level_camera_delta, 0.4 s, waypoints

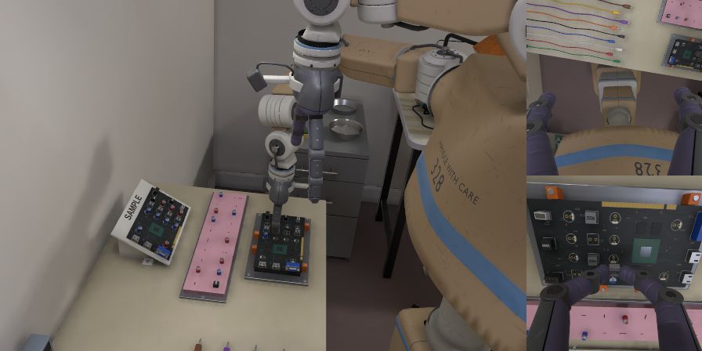R 76 785 1002, -1 100 0, -10 0 -99, 7, tips 0 -12 145, 0 12 146. L 80 378 630, 0 100 0, -11 0 99, 126, tips 0 75 146, 0 -74 147. Base. Camera 848, 3 54 84, 100 -6 0

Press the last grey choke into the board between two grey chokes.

R531511525500500499493t500509496i500487494 L500500499500500500500 B500500500
